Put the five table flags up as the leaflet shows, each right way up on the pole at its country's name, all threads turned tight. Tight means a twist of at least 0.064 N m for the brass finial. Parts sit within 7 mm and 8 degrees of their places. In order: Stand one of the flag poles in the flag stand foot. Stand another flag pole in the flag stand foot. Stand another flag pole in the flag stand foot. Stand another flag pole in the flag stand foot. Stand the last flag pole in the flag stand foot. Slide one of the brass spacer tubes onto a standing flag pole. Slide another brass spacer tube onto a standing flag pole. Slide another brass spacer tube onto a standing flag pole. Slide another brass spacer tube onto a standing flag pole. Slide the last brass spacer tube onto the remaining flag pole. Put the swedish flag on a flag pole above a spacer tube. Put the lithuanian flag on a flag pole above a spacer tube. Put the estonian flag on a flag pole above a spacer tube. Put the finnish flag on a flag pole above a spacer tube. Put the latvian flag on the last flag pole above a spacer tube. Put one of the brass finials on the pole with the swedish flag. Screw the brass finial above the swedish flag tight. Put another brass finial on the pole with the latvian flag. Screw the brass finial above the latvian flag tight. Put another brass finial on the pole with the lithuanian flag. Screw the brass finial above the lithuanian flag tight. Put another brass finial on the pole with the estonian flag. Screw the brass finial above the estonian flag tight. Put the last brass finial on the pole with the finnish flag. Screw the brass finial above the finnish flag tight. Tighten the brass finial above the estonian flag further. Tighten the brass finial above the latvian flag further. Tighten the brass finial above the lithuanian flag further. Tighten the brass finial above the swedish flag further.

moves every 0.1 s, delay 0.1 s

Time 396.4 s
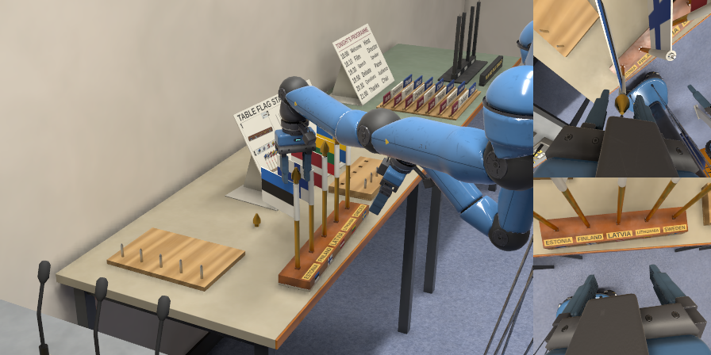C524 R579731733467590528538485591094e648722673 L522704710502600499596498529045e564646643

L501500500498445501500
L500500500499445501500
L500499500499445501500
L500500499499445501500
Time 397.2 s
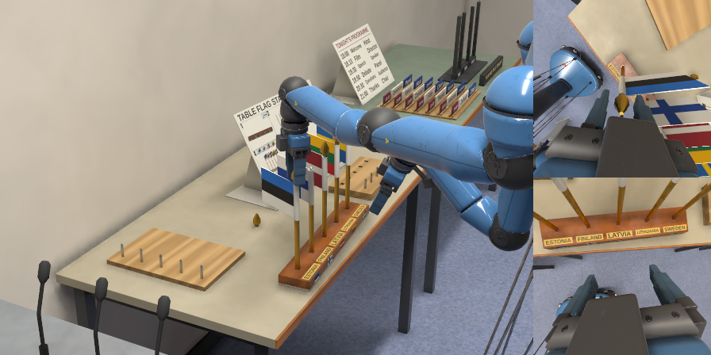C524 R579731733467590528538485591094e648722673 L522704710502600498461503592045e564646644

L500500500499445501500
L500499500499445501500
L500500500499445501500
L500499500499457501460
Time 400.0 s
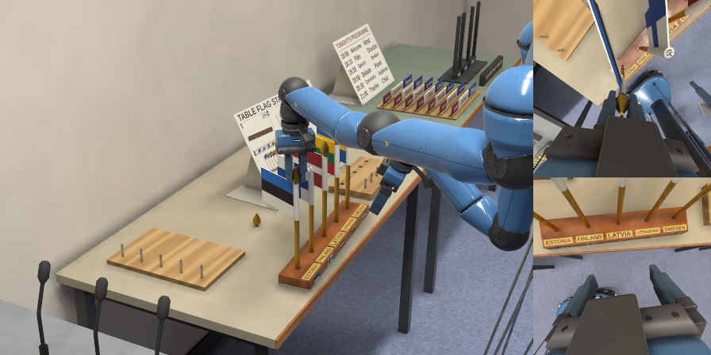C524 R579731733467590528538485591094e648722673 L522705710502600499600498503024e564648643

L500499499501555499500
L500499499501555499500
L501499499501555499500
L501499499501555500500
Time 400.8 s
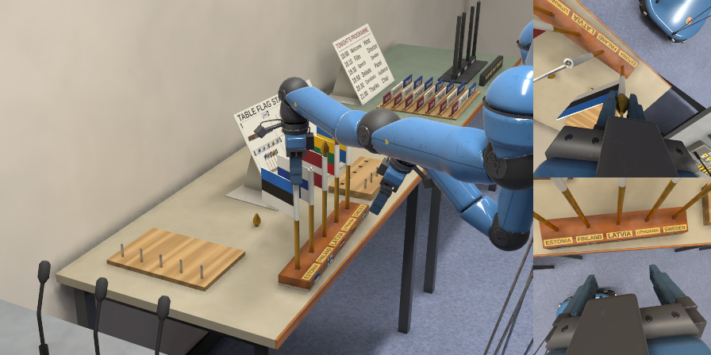C524 R579731733467590528538485591094e648722673 L522705710503600499491499400024e564647643

L500499499501555499500
L500499499501543500500
L501499499500520500500
L500499500500505500500
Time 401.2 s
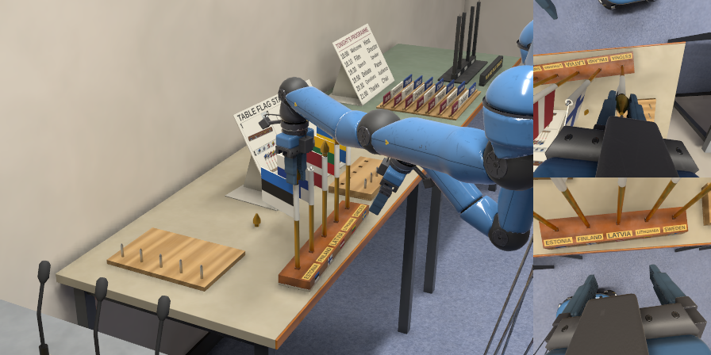C524 R579731733467590528538485591094e648722673 L522705710503600499430501429024e564647643

hold
hold
L500499500500500500522
hold
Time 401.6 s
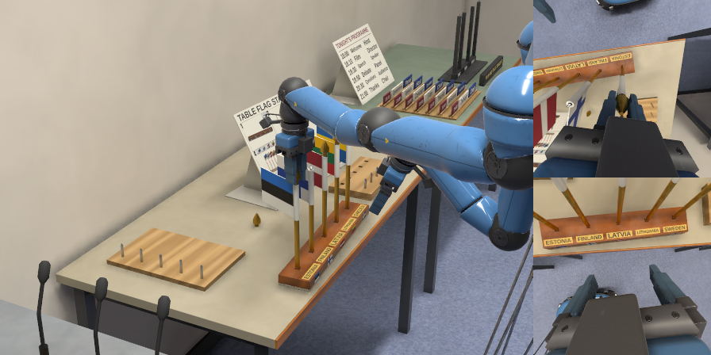C524 R579731733467590528538485591094e648722673 L522705710503600498429501430024e564646643

hold
hold
L501499499
hold
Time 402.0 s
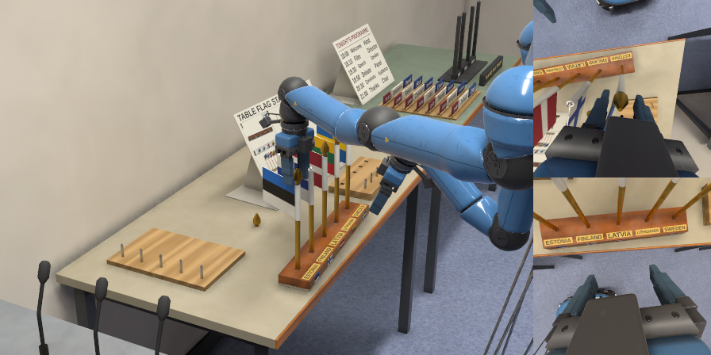C524 R579731733467590528538485591094e648722673 L522704710503600499429501430046e564645644

L500501500499487501500
L500500500499465501500
L501499500499450501500
L501500499499446501500
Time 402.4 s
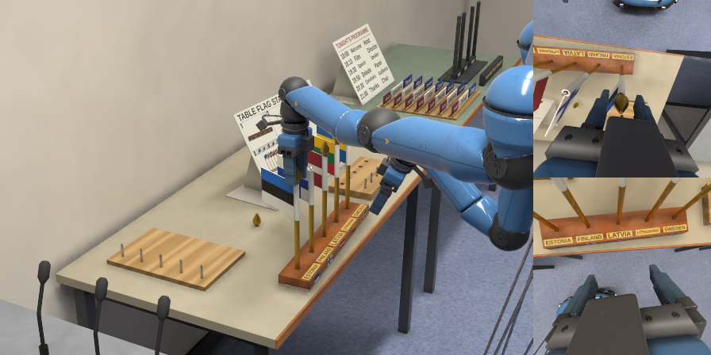C524 R579731733467590528538485591094e648722673 L522705710502600498457499410046e564646643

L500499500499445501500
L500500500499445501500
L500500500499445501500
L501501499499445501500
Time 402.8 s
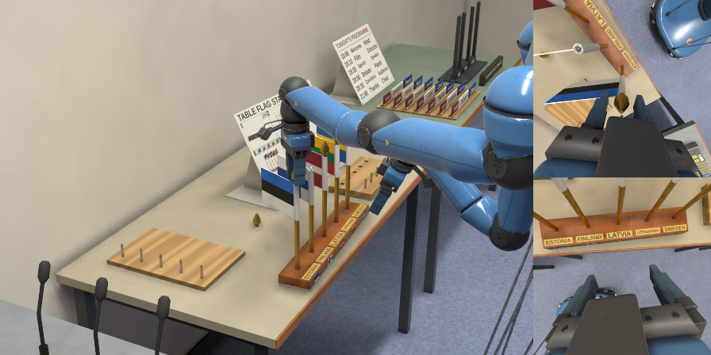C524 R579731733467590528538485591094e648722673 L522705710502600498538498408046e564647643

L500499500499445501500
L500499500498444500500
L500499500499445500500
L500500499499445501500
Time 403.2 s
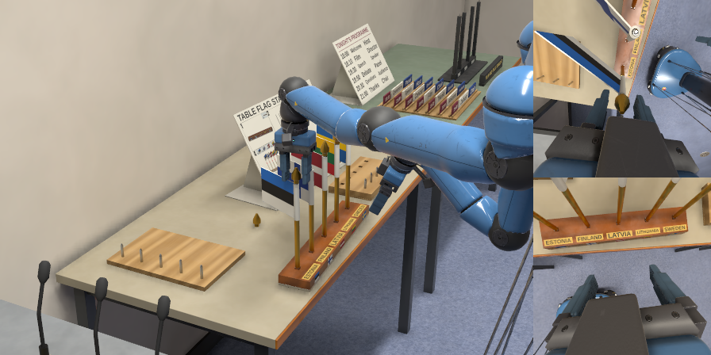C524 R579731733467590528538485591094e648722673 L522704710503600498594497467046e564645644

L500501499498445501500
L500499500498445501500
L501499500499445501500
L501500500499445501500
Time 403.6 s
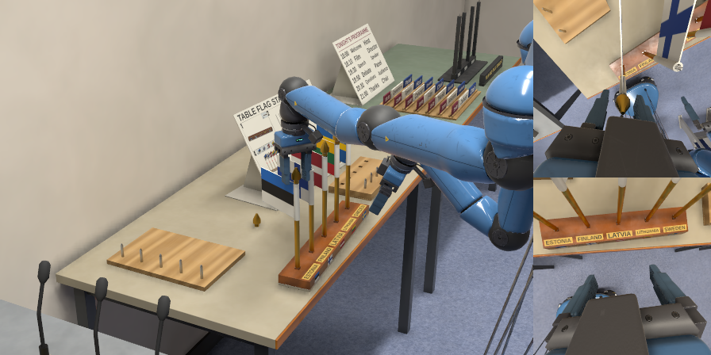C524 R579731733467590528538485591094e648722673 L522704710502600498587499548046e564645644

L500500500499445501500
L500498500499445501500
L500500499499445501500
L500500500499445501500
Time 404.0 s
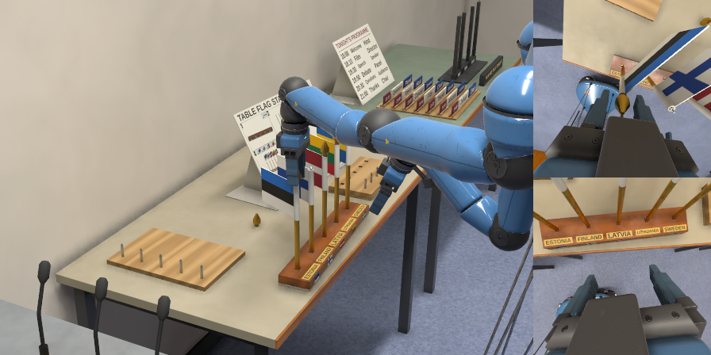C524 R579731733467590528538485591094e648722673 L522704710502600498523501597046e564646643

L500500500499445501500
L500499500499445501500
L501500500499445501500
L501500500499445501500
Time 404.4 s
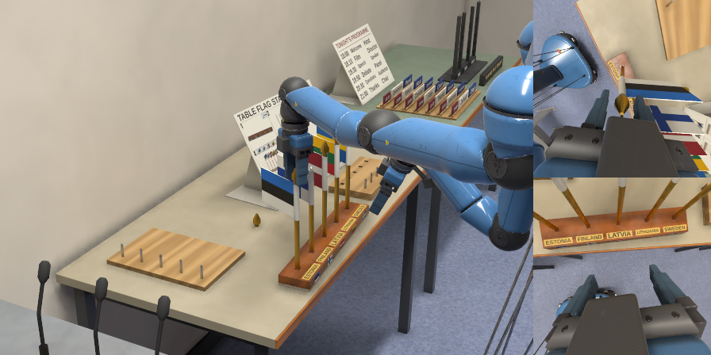C524 R579731733467590528538485591094e648722673 L522704710502600498442502582046e564647643

L500500500499445501500
L500499500499444501500
L500499500499457500460
L500500500499480500460
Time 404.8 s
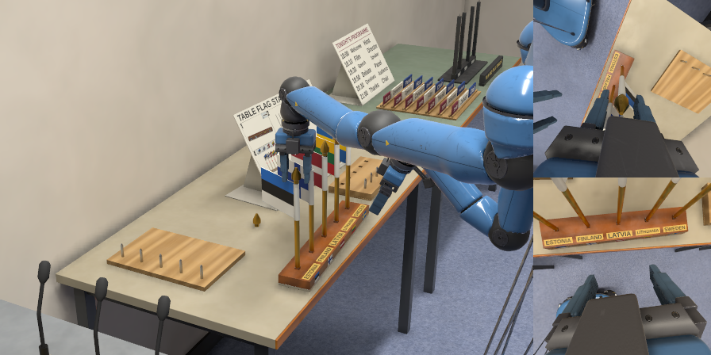C524 R579731733467590528538485591094e648722673 L522705710502600498401502514046e564647643

L500500499500495500460
hold
L500500499500500500470
hold
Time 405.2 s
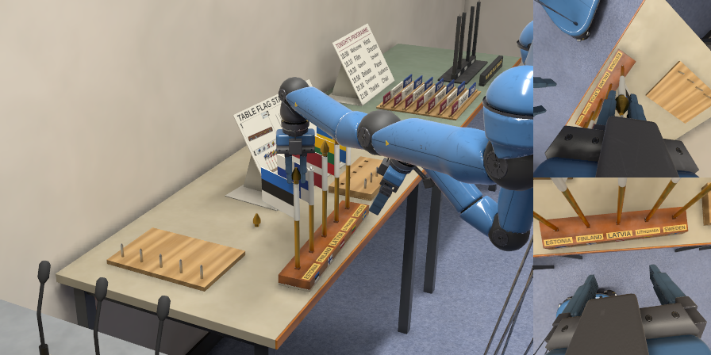C524 R579731733467590528538485591094e648722673 L522705710503600498400503504024e564647643

L500499500500513500500
L500499500501535500500
L500499500501550499500
L500499500501554499500
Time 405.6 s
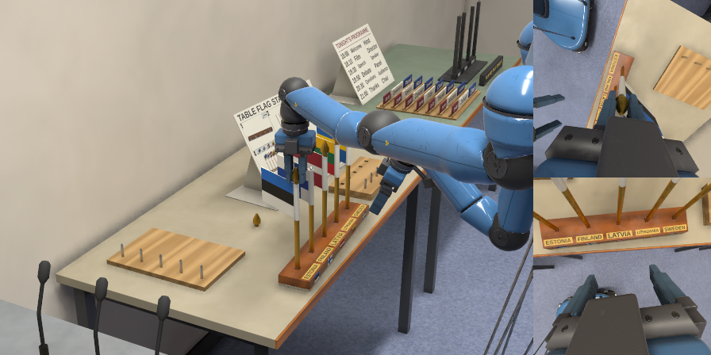C524 R579731733467590528538485591094e648722673 L522705710502600498407503537024e564647643

L500499500501555499500
L501499500501555499500
L501499500502555499500
L501499499502556499500
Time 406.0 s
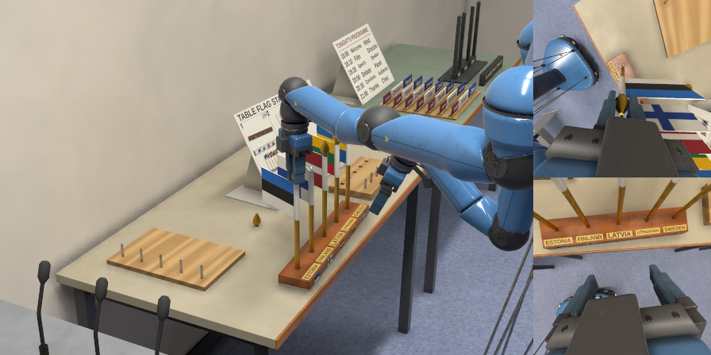C524 R578731733467590528538485591094e648722673 L522705710502600498466503594024e564645644

L500499499501556499500
L500499500501555499500
L501499500501555499500
L501499499501555499500
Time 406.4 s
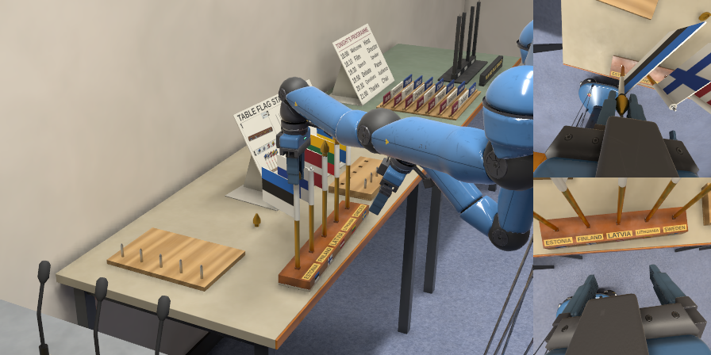C524 R578731733467590528538485591094e648722673 L522705710502600498547500588024e564646643

L501499499501555499500
L500499499501555499500
L500499499501555499500
L500499499501555499500
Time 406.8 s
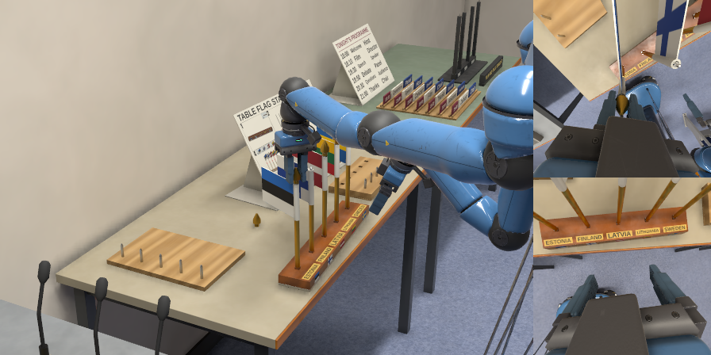C524 R579731733467590528538485591094e648722673 L522705710502600499597498523024e564647643

L501500499501555499500
L501499499501555499500
L501499499501556499500
L500499499501556499500
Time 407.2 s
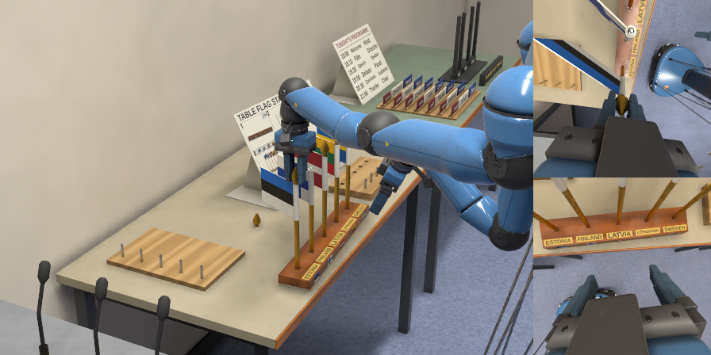C524 R579731733467590528538485591094e648722673 L522705710502600499582497443024e564648643

L500499499501555499500
L501499499501555499500
L501499499501555500500
L501499499501555500500
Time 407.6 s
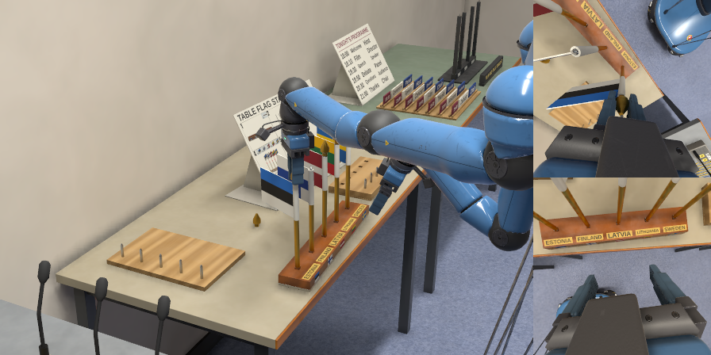C524 R579731733467590528538485591094e648722673 L522705710503600499512499401024e564647643

L500499500501555499500
L500499500501555499500
L500499499501543500500
L500499499500521500500
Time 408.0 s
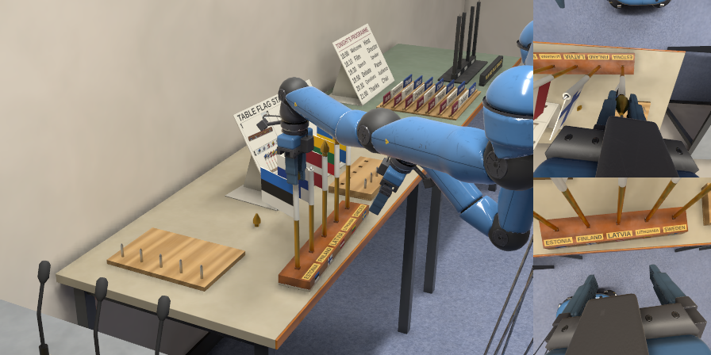C524 R579731733467590528538485591094e648722673 L522705710503600499436501423024e564646643

hold
hold
hold
L500499500500500500522
hold
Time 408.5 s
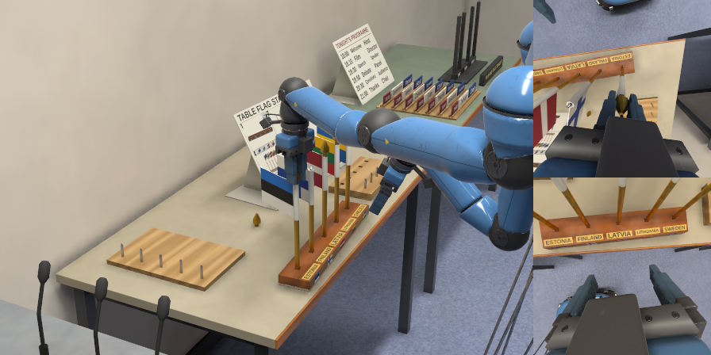C524 R579731733467590528538485591094e648722673 L522705710503600499429501430024e564646643

hold
hold
hold
hold
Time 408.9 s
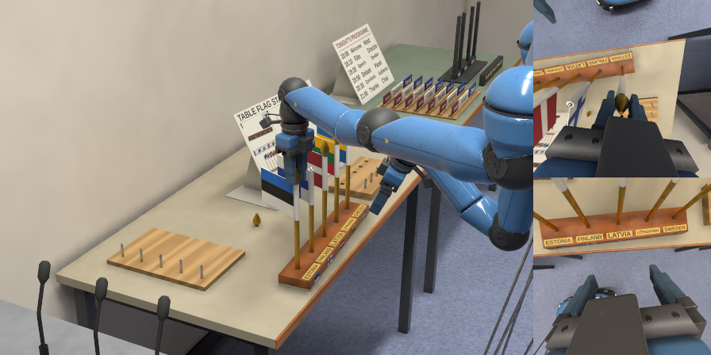C524 R579731733467590528538485591094e648722673 L522705710503600499429501430035e564646643

hold
hold
L500495499
L500485499
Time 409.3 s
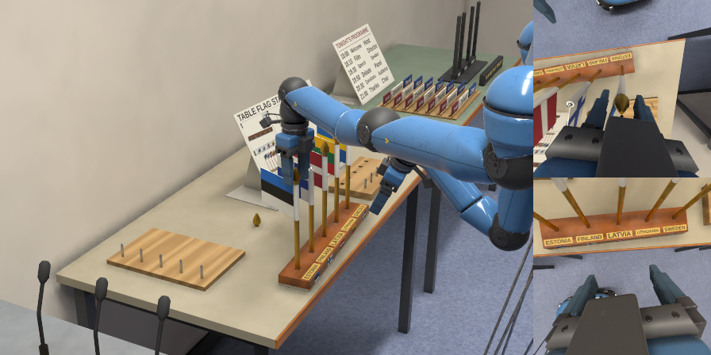C524 R579731733467590528538485591094e648722673 L522705710503600499429501430046e564646643

L500477500
L501474500
L502474499
L502476498
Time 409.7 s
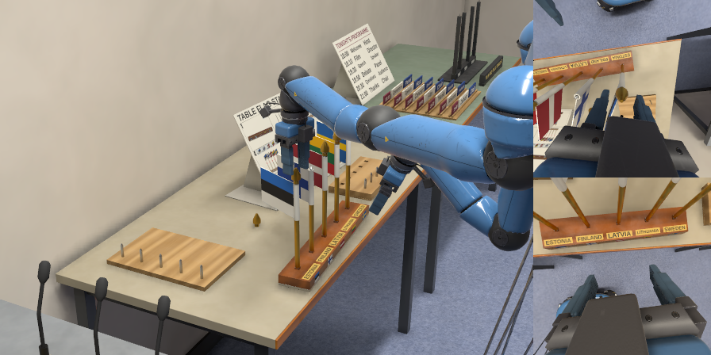C524 R579731733467590528538485591094e648722673 L522696710503600499429501430046e564644644

L501482498
hold
hold
hold
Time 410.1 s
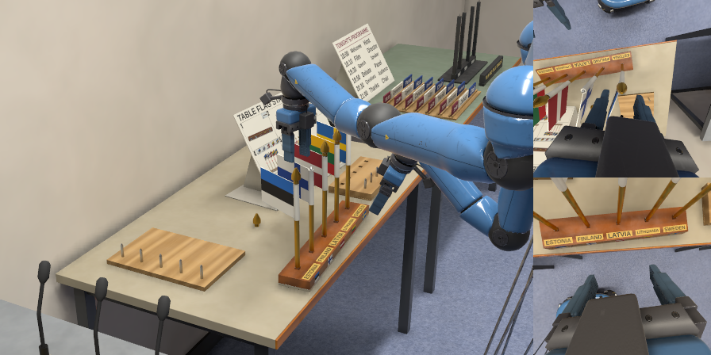C524 R579731733467590528538485591094e648722673 L522689709503600499429501430046e563643644

hold
hold
L500499500
R500496500e500497500 L500496500e501497500
R500490500e500491500 L500490500e501492500
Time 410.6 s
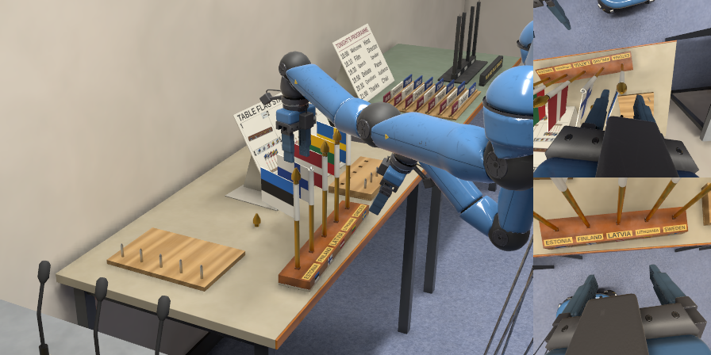C524 R579731733467590528538485591094e648722673 L522689709503600498429501430046e563643644

R500483500e500484500 L501483499e501485500
R500478499e499480500 L501477499e500479500
R501474499e498479502 L500474500e500476501
R501476500e498480502 L500476500e500477501
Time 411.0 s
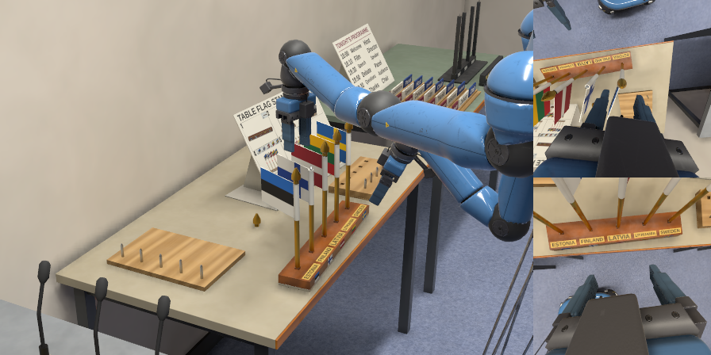C524 R578722733467590528538485591094e648716673 L522680709503600499429501430046e563637644

R500479500e499480501 L500479500e500480500
R500481500e500480500 L500481500e501481500
R500481500e500480500 L500481500e501481500
R500480500e500480500 L500481499e501481500
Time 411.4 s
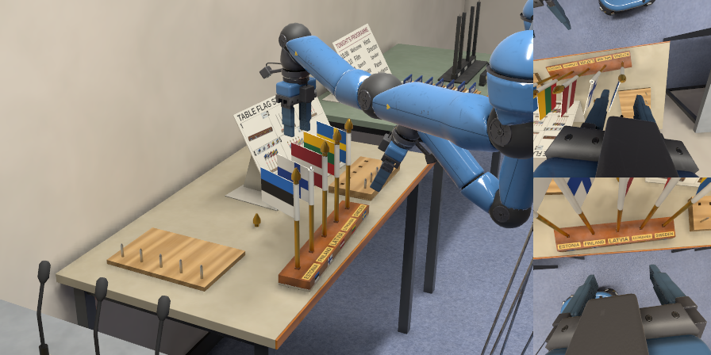C524 R579713733467590528538485591094e648707674 L522671709503600499429501430046e563627644

R500480500e500480500 L501480499e501481500
R500480500e500480500 L501479500e501480500
R500480500e500480500 L500480500e501480500
R500480500e501480500 L500481500e500480500
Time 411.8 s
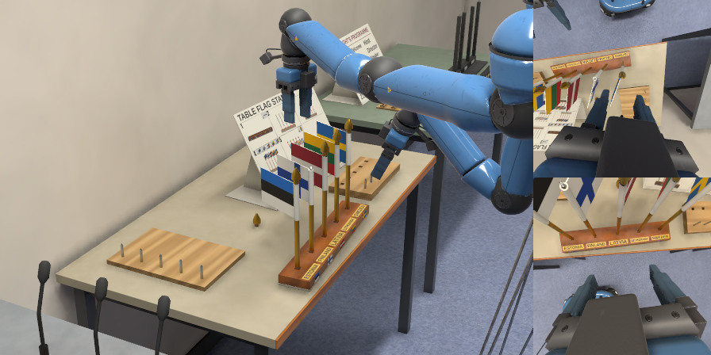C524 R578705733467590528538485591094e648698674 L522663709503600498429501430046e563619644

R500481499e501480499 L500481500e500480500
R500484499e502480498 L500483500e501482500
R501489500e503483497 L500488499e501487500
R501495500
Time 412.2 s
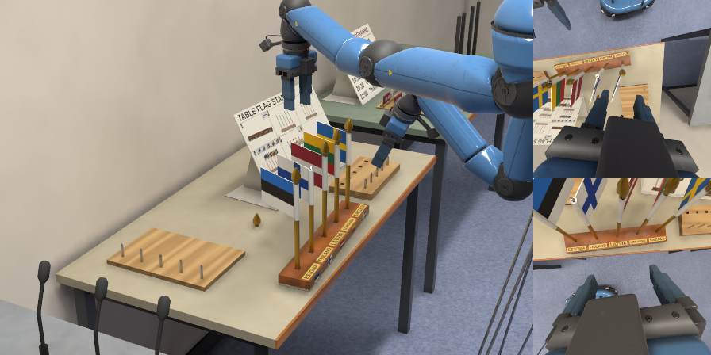C524 R578696733467590528538485591094e648689674 L522654709503600498429501430046e563610644

hold
hold
L500499501
hold
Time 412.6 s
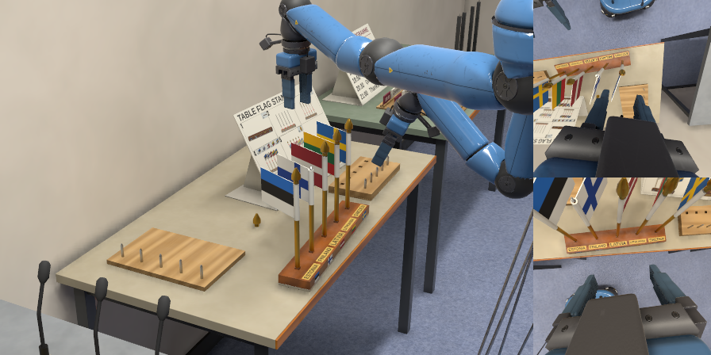C524 R579696733467590528538485591094e649687673 L522654709503600498429501430046e563609644

hold
B501498499
B504496498
B506493497
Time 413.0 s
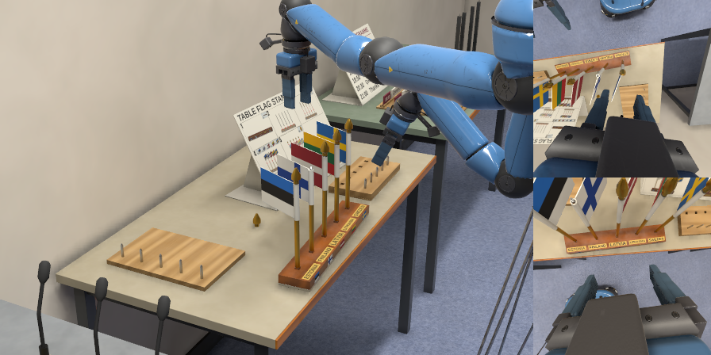C524 R579696734467590528538485591094e649687673 L522654709503600499429501430046e564608644

B509490496
R499501502 B512486495
B514484494
B516481493
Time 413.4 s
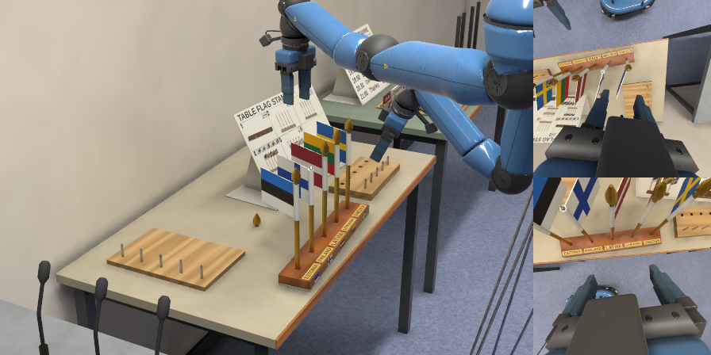C524 R578696741467590529539485591094e648687679 L522654718503600499428501431046e562609651

B518479491
B520476490
B522474490
B524472489
